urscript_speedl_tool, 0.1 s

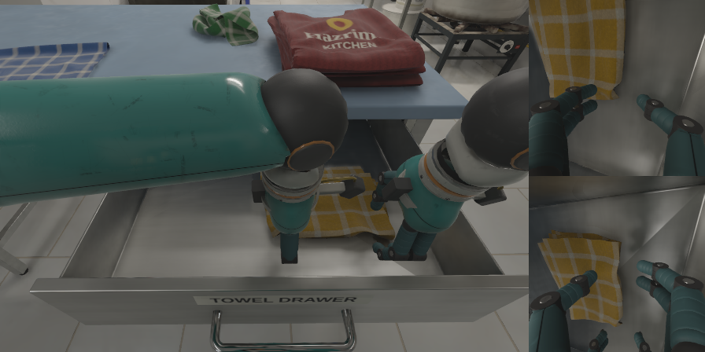R 180 335 223, -4 97 25, 0 25 -97, 51, tips 0 -35 146, 12 34 147, -12 33 147. L 33 336 223, 4 97 25, 1 25 -97, 51, tips 0 35 146, 12 -34 147, -12 -34 147. Base. Head 0 46. Camera 1047, 0 72 70, 100 0 0

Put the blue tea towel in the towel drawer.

speedl(in_tool([0.000, -0.001, -0.063, -0.11, 0.00, 0.01]), a=5) # right
rq_move(150) # right
set_thumb([0.000, 0.000, 0.000]) # right
set_index([0.000, 0.000, 0.000]) # right
set_middle([0.000, 0.000, 0.000]) # right
speedl(in_tool([0.003, 0.004, -0.065, -0.11, 0.01, 0.00]), a=5) # left
rq_move(150) # left
set_thumb([0.000, 0.000, 0.000]) # left
set_index([0.000, 0.000, 0.000]) # left
set_middle([0.000, 0.000, 0.000]) # left
set_base([0.000, 0.000, 0.00])
set_head([0.00, 0.00])
